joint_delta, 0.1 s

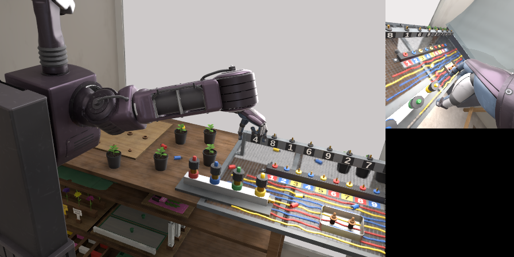R joints 136 65 -146 112 65 -81 109, 460 -394 252, 0 0 -100, 45 -89 0, 42, tips 13 2 104, 13 76 106, 5 37 62, -8 34 56, -18 33 50. Torso joints 759. Base. Camera -483 -734 773, 77 46 -45, 53 -84 5

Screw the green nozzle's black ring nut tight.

done
